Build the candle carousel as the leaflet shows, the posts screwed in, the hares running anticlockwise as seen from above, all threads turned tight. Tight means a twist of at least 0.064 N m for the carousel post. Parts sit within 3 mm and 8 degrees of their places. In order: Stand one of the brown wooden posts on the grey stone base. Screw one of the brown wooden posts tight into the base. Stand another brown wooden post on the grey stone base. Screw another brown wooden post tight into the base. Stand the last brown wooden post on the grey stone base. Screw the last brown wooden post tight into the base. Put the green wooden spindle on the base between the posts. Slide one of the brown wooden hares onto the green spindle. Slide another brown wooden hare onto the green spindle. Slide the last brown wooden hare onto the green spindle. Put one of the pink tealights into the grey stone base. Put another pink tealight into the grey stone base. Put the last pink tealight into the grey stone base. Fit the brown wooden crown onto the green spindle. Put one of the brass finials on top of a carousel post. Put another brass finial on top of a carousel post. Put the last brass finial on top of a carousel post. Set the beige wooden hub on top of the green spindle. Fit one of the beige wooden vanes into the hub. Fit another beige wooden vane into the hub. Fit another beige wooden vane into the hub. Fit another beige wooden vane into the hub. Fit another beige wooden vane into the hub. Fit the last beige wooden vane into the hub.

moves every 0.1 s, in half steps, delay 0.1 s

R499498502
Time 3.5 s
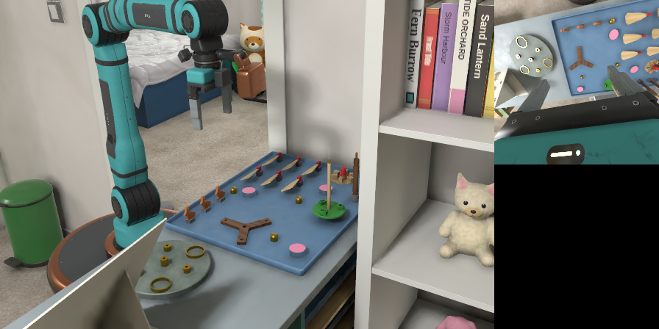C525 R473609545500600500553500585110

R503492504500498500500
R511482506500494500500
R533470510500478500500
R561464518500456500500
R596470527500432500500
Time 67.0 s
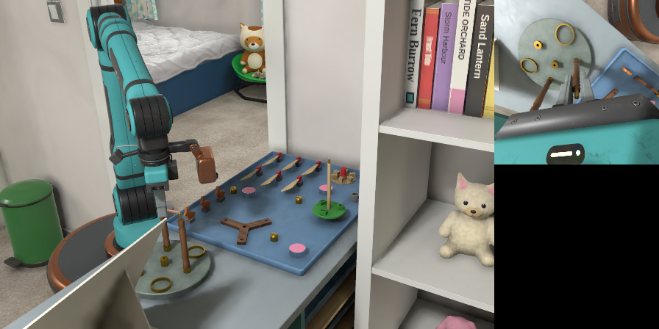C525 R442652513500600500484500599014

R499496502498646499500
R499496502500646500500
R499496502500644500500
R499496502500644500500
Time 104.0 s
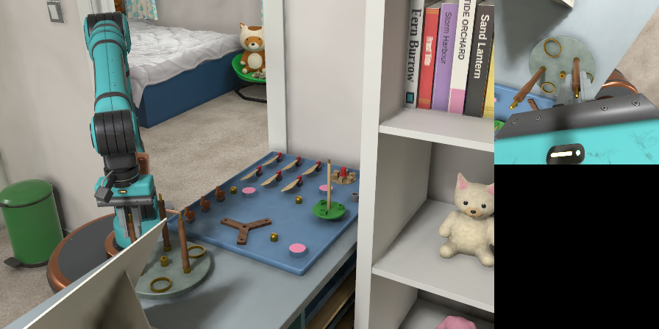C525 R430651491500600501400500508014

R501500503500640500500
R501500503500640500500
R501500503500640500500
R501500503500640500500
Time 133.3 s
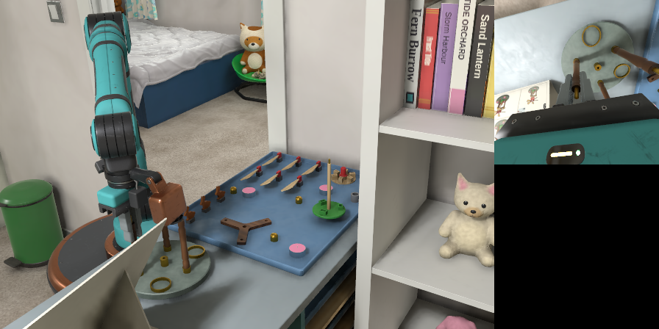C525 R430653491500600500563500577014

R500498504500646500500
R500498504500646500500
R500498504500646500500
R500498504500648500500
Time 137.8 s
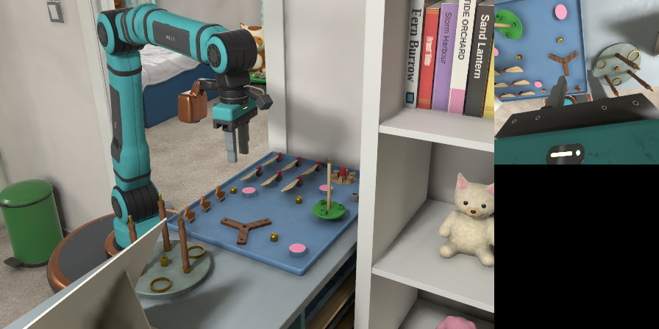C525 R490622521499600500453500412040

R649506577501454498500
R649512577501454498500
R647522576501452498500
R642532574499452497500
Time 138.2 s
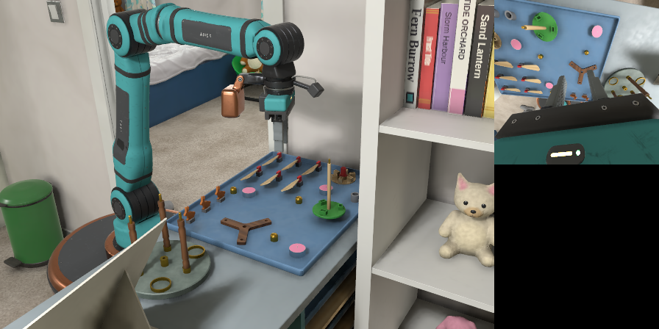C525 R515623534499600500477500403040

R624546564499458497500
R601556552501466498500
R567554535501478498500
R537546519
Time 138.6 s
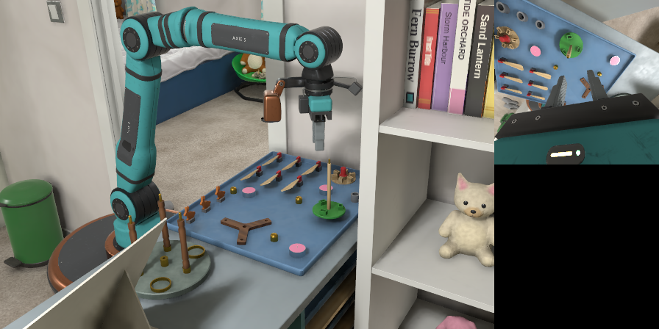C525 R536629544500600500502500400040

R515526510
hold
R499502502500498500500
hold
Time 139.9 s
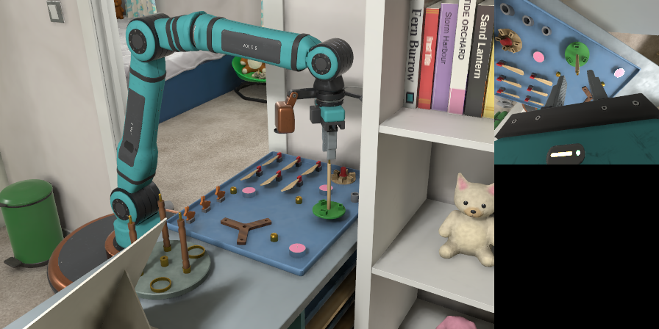C525 R541636547500600500508500400040

R498516499
R498536499
R500550500
R500556500
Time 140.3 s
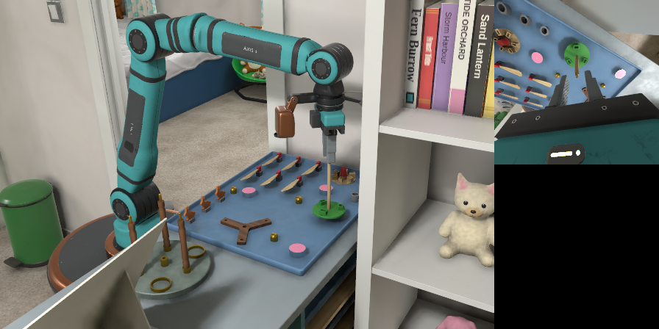C525 R541639547500600500508500400031

R500556500
R499542502
R497528501
R499514502
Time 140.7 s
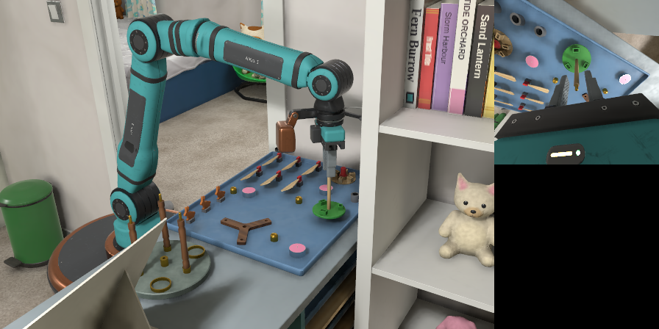C525 R541648546500600500508500400031

hold
R499500502501500498500
hold
R497496501501500498469
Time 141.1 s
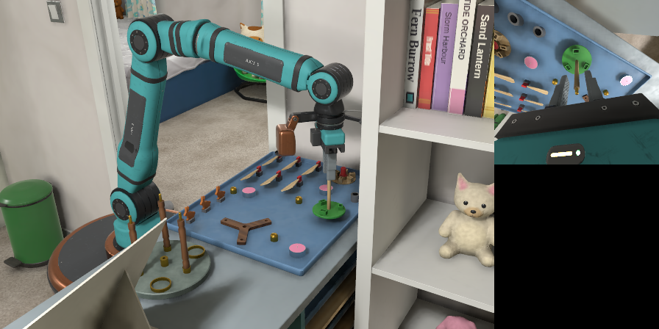C525 R542650546500600500508500400031

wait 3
R499498502
hold
hold
R499490502
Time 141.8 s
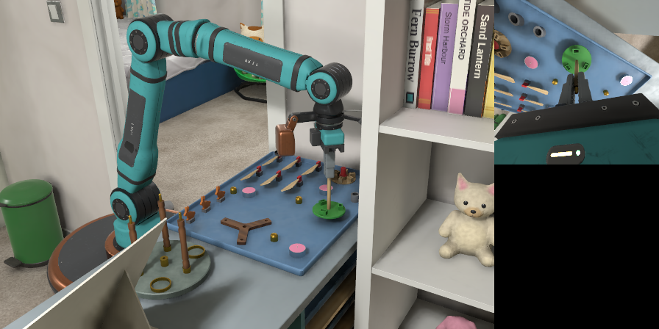C525 R541650546501600501508500400008

R497480501
R496460500
R490440497
R474418489
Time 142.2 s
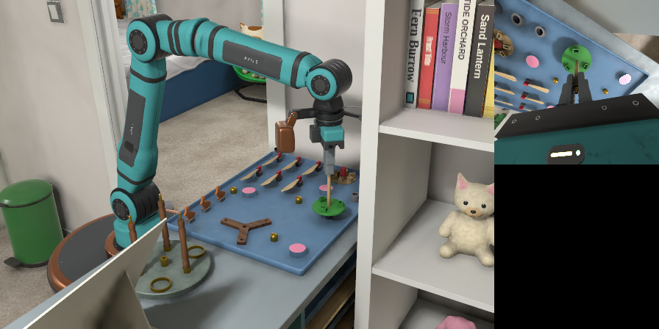C525 R541646546501600501508501400008

R452406480499498502500
R422402464499496502500
R396404453500494500500
R378412444500494500500
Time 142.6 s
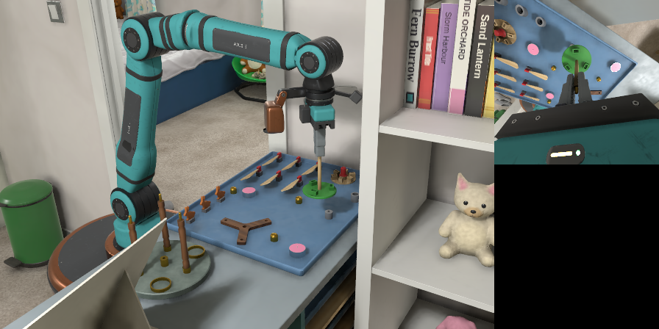C525 R533632542500600500509500400008

R369420439500494500500
R364432436497494501500
R360438435499494502500
R358444435499494502500
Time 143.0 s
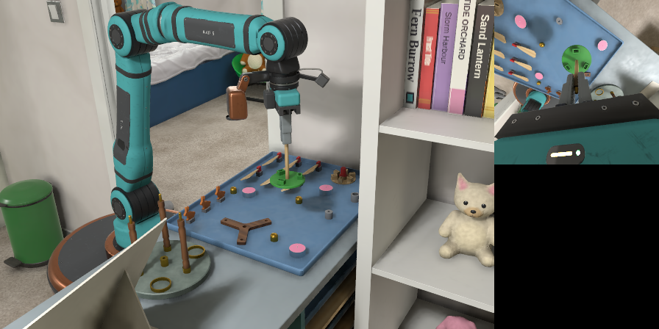C525 R512619532501600501513500401008

R356448434499492502500
R354454434
R354458434499492502500
R353466431499494502500
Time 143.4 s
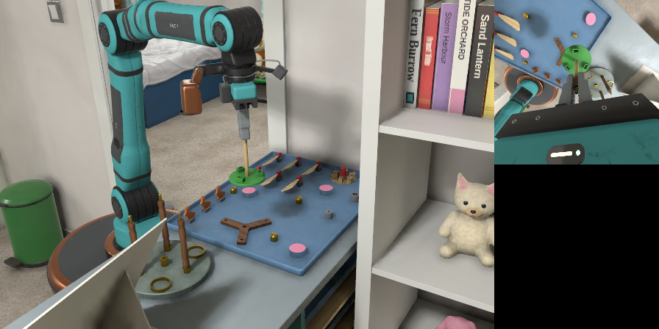C525 R488611521501600501517501401008

R353472431499492502500
R351486432499492502500
R352500433497492501500
R363528438497494501500
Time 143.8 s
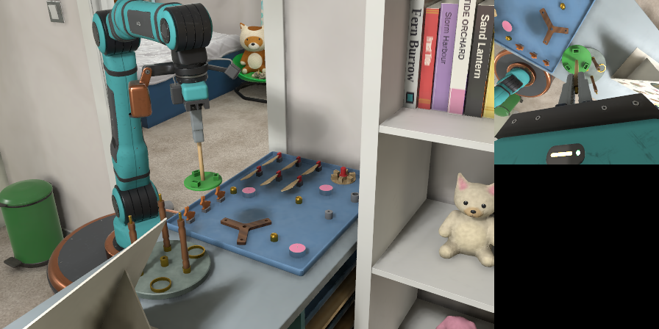C525 R467607511501600501521501402008

R380556445499494502500
R411594458
R440620471499496502500
R469630486
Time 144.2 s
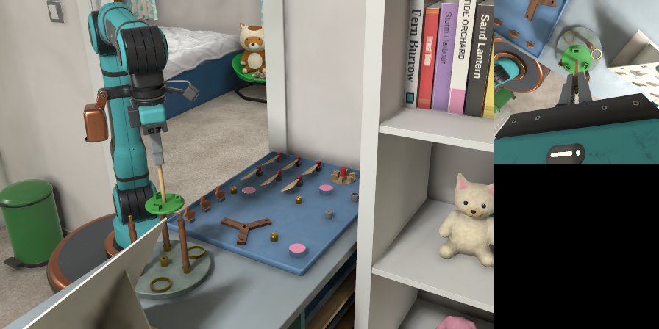C525 R445617500501600501524501403008

R484622496
R495594502
R498562504
R501530503
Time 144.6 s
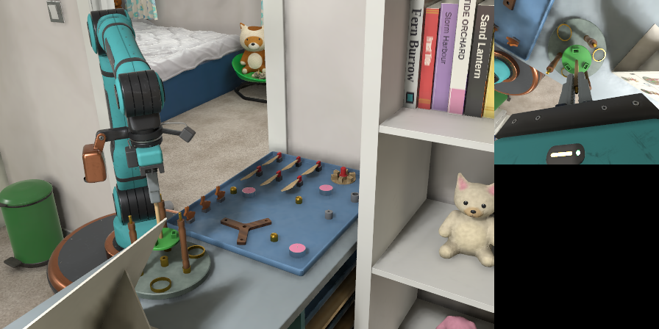C525 R443636499500600500525500403008

hold
hold
R498498504
hold
hold
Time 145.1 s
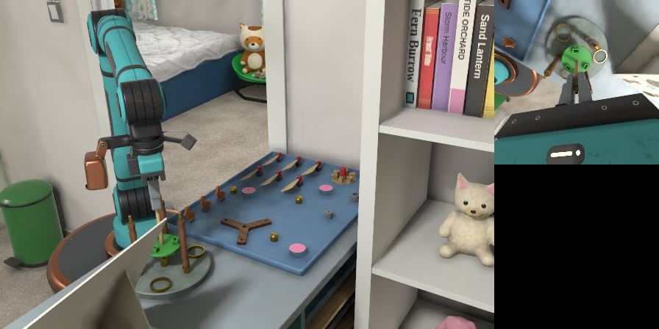C525 R443639499500600500525500403008

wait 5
R500500500
R500506500500502500500
R500514500
R499520502
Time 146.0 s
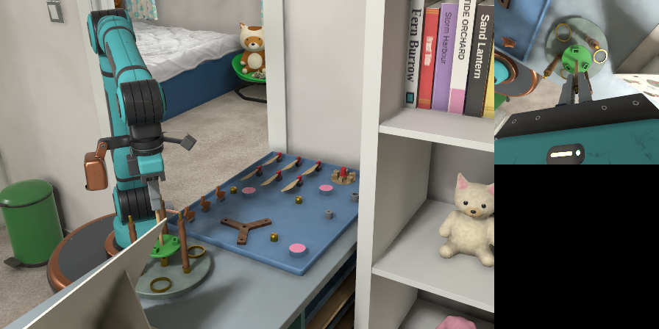C525 R443640499500600500525500403008

R499522502
R499524502
R499522502
R501518503
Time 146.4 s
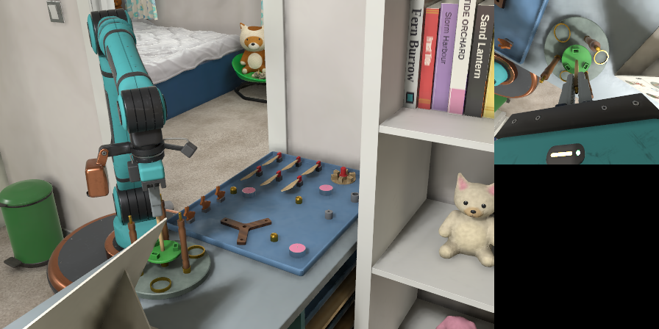C525 R443644498500600500524500403008

hold
hold
hold
R499498502498500499514
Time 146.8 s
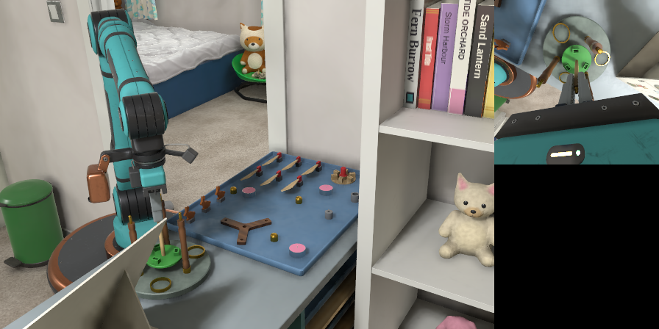C525 R443646498500600500524500403008

hold
hold
R498498504500500500500
R498496504
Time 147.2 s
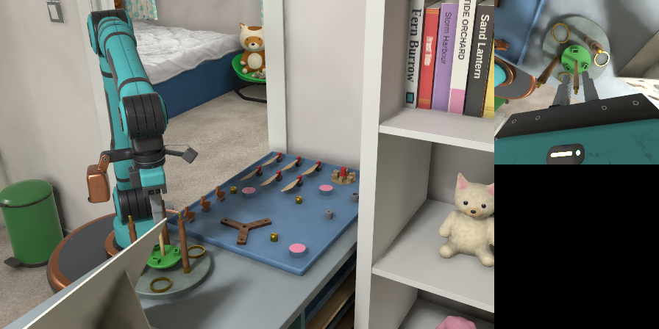C525 R443646498500600500524500403022

R498488504
R501478503
R501460503
R500444504
R502428514498506495500
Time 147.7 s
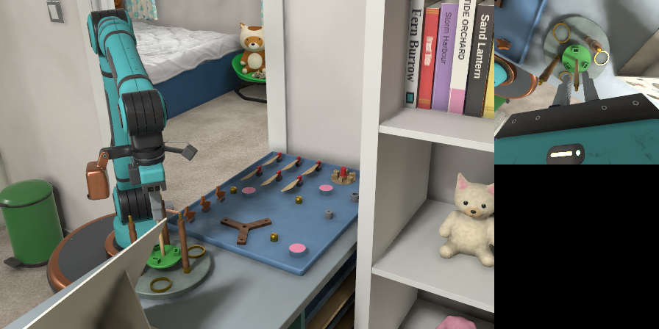C525 R443644498500600500524500403022

R505424534497512487500
R512438567496526473500
R517460601492538460500
R520496627486550450500
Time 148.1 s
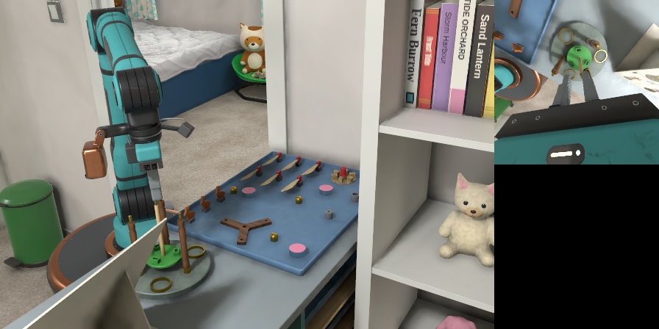C525 R443634501504600499520498402022

R522524640481556445509
R523554643478558446500
R520572639477558448500
R517588628475558453500
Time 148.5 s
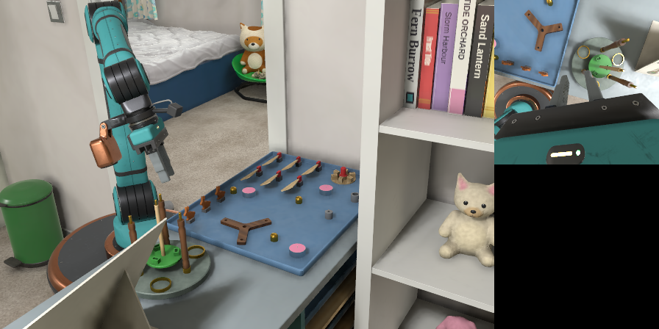C525 R447635524532593484486487402031

R512600616473556457500
R508606597475548465500
R504606574480536474500
R501588546488522485500
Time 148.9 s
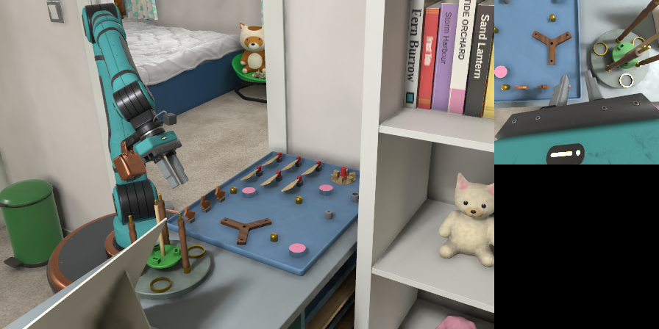C525 R450650543545579458453482414031

R499564524493512492500
R499534511
hold
hold
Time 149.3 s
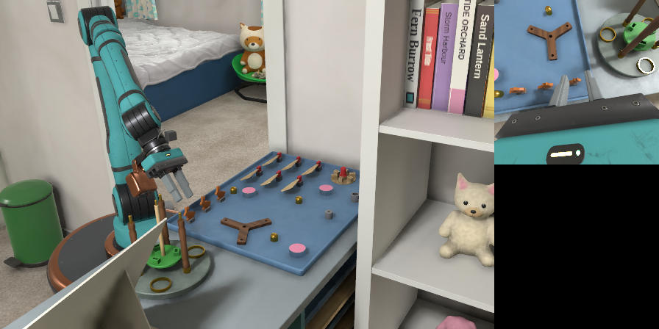C525 R451663549546573449443481420031

hold
hold
hold
R498498499
hold
R498500499
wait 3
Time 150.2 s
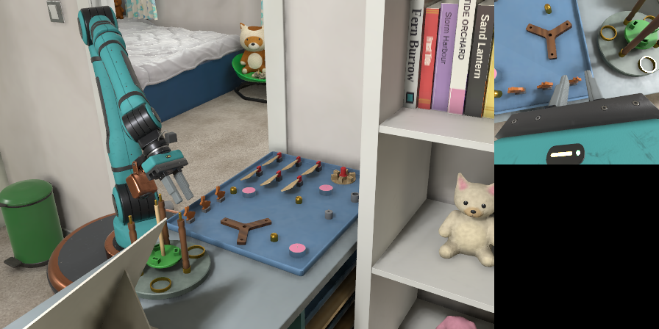C525 R451663549546573449443481420031

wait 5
R498506499500498500491
R498516499
R498528499
R498534499501498498500
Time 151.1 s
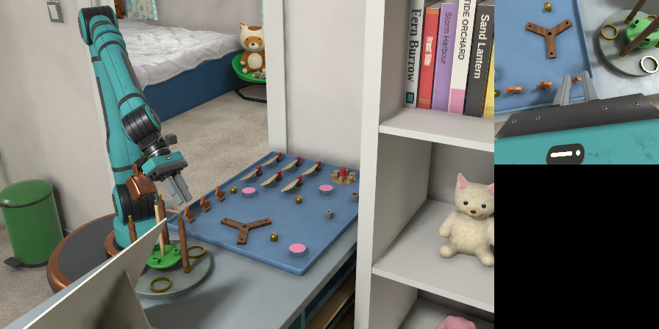C525 R450665549546573450443481420022

R497532501
R497524501
R499512502
hold
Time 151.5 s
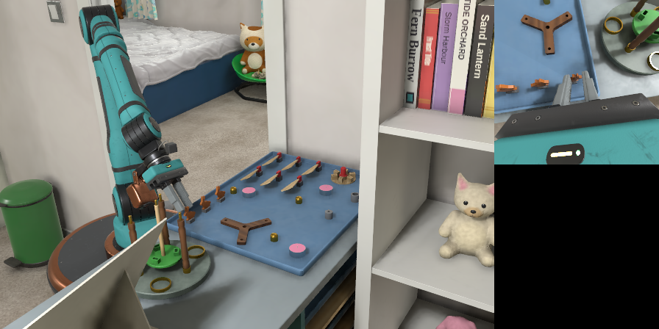C525 R450670549547573450444481419022

hold
hold
R497498501500500500485
hold
hold
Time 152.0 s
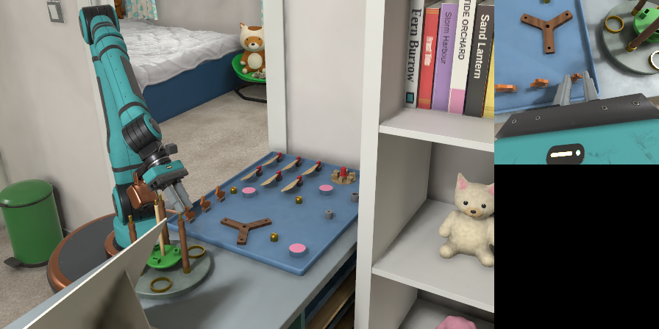C525 R450671549547573450444481419012

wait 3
R500490500
R500480500
R497454496
R496428491500502500500
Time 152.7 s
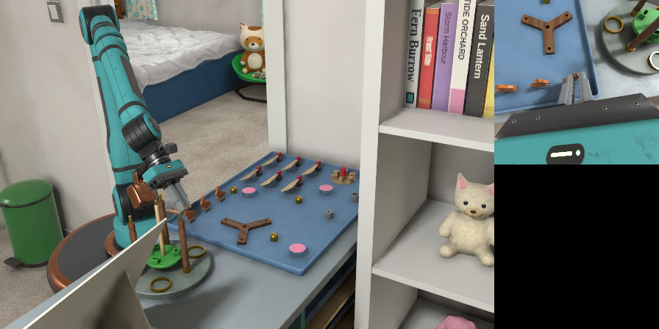C525 R450670549547573450444481419010

R491396478500506500500
R486376461500510500500
R481364441500514500500
R476362425500518500500
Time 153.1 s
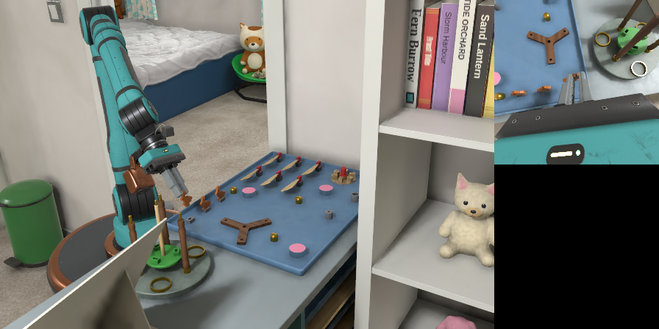C525 R449655546546573449442482421010

R471366408498522499500
R467374399498524499500
R462398386497526501500
R460428378497528501500
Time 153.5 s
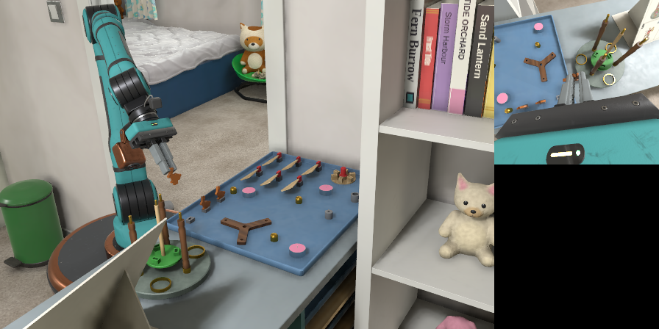C525 R445633532540573445434482428010

R461482379498528499500
R465534389498528499500
R472588416500522500500
R478620442499516502500
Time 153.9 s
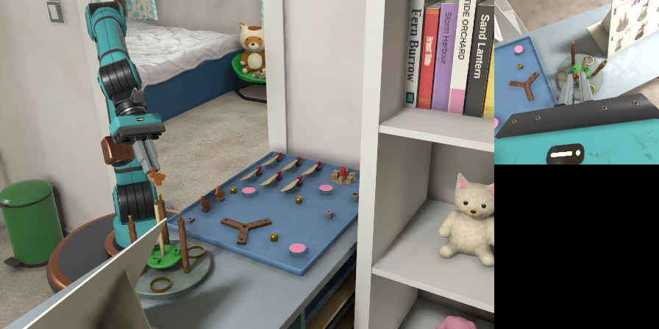C525 R439627512531573439423482439010

R487632469
R492626485
R496596495500502500500
R497564501500502500500
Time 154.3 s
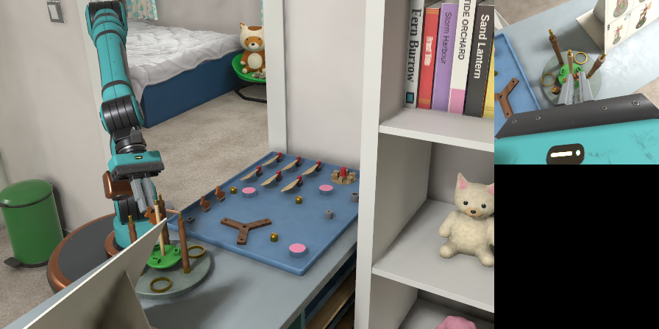C525 R437647504526573437419481444010

R498532504
hold
hold
hold
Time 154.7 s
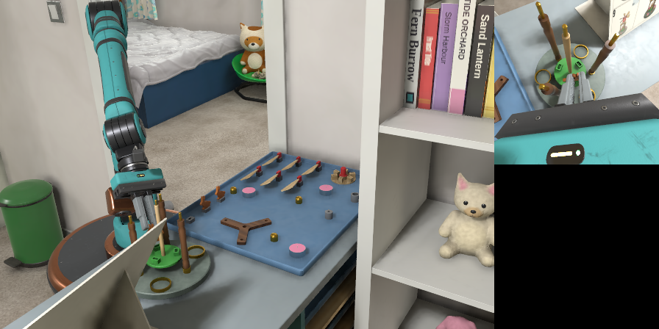C525 R436655504526573437419481445010

hold
hold
hold
R501496503
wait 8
R498500504498500499500
R498504504498498499500
R498510504496498498500
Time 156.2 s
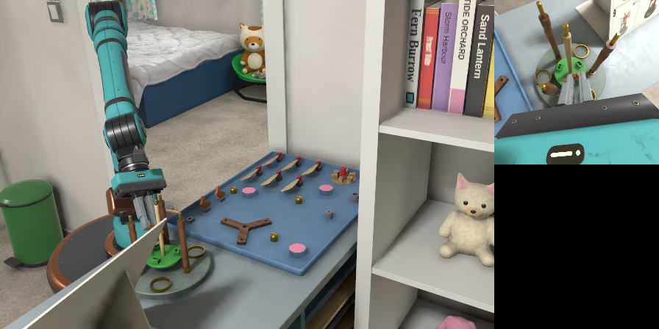C525 R437655504526573437419481445010

R498514504
R498516504
R499514502498498499500
R499510502
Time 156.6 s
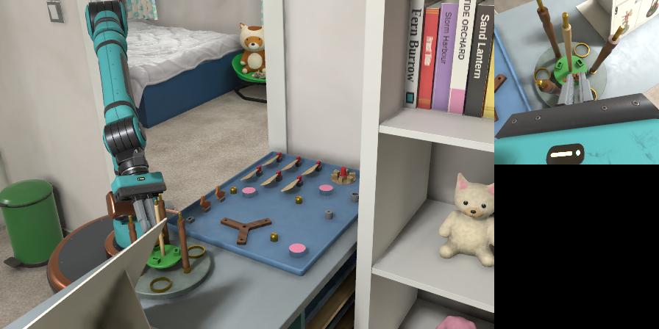C525 R436658504527572436419481444010

R499508502
hold
hold
hold
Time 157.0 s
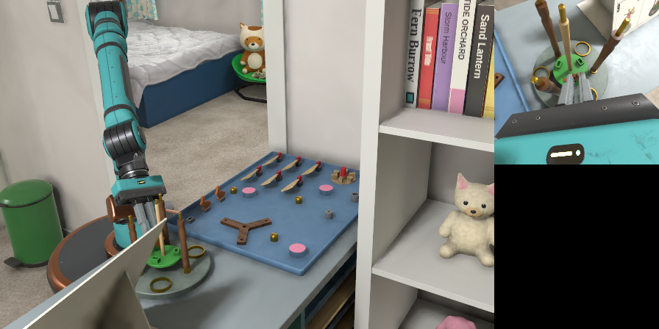C525 R436660504528571436420481444010

hold
R499502502
R499506502
hold
R499502502500500500510
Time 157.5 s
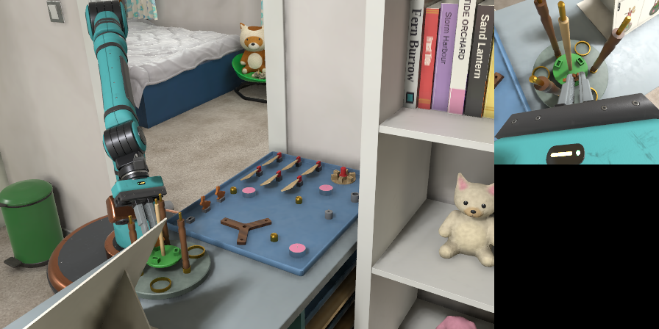C525 R436660504528572436420481444010

R498498504500500500506
R499498502
hold
R499496502
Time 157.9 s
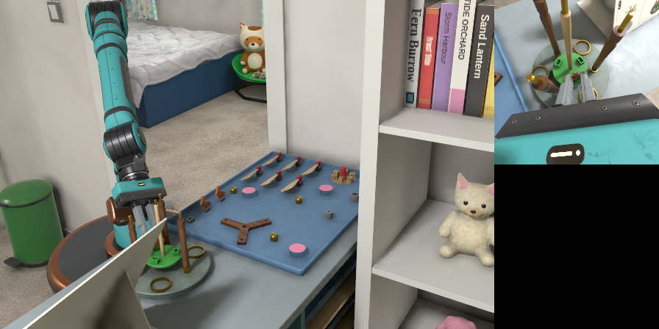C525 R436661504528572436420481444016

R497488505
R495480513
R488466537500498500500
R478460568500494500500
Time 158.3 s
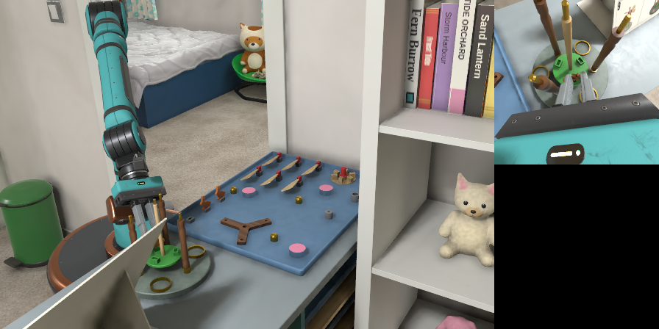C525 R436660504528572436420481444016

R472460607500488500500
R468468639500484500500
R481480659500480500500
R497488667502480501500
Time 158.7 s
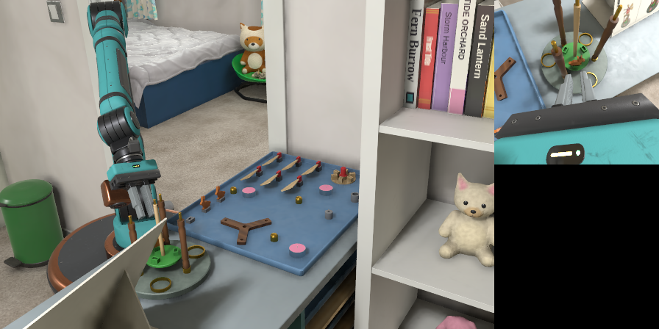C525 R432654519531572438423481440016

R526498662502478501500
R556506653502476501514
R587514628502474501500
R609520604502476501500
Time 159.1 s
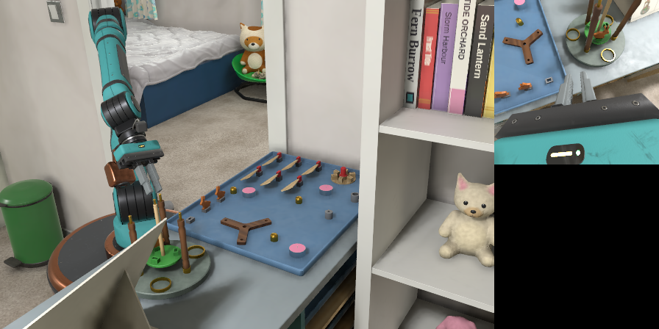C525 R433653543537572441429480432016

R616530576502478501500
R615540553503480499500
R589542533503484499500
R559538517
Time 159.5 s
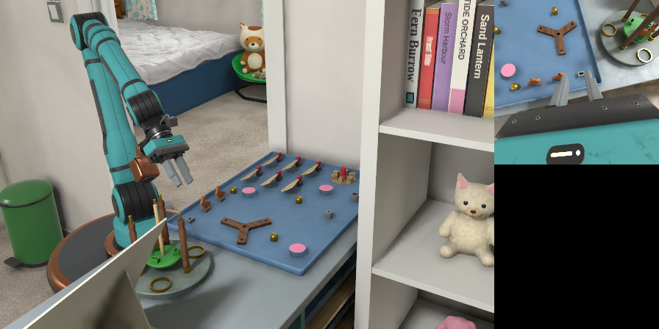C525 R452658560544572447440480423030

R529524508
hold
hold
hold
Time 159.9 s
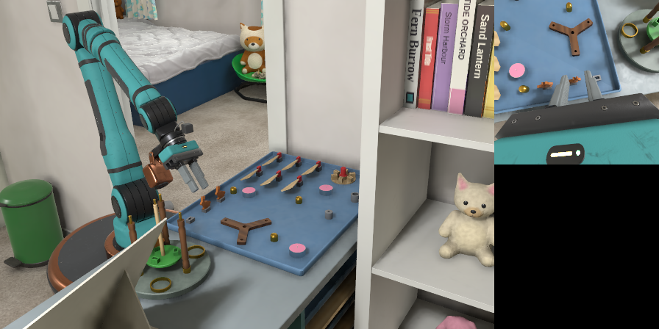C525 R460663563546573449443481420030

hold
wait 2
R499500497
hold
hold
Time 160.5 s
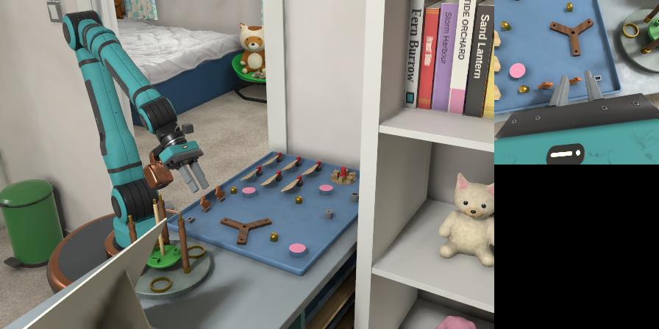C525 R460663563546573450443481420030

hold
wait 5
R499508502500500500492
R499518502
R500530500
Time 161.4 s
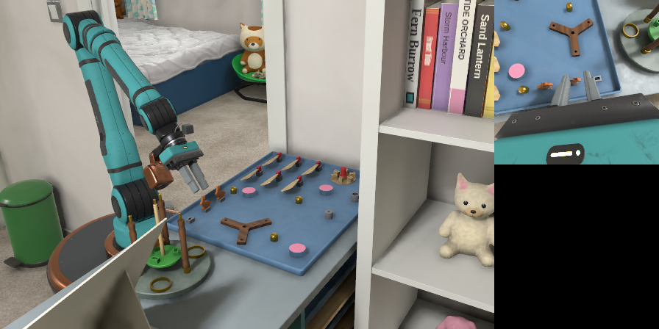C525 R460663562546573450443481420022

R498536499499498502500
R498534499
R497524501
R499512502500500500500
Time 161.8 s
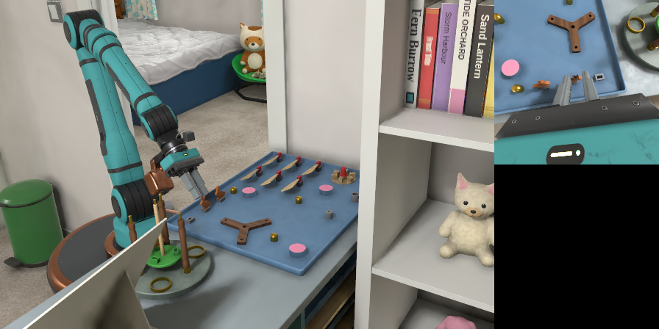C525 R460669562546573450443480420022

hold
hold
hold
R497500501500500500485
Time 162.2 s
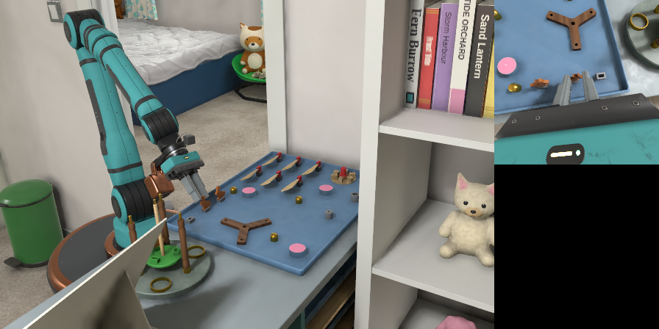C525 R460670562546573450444480420022

hold
hold
R500498500
R500498500500500500497
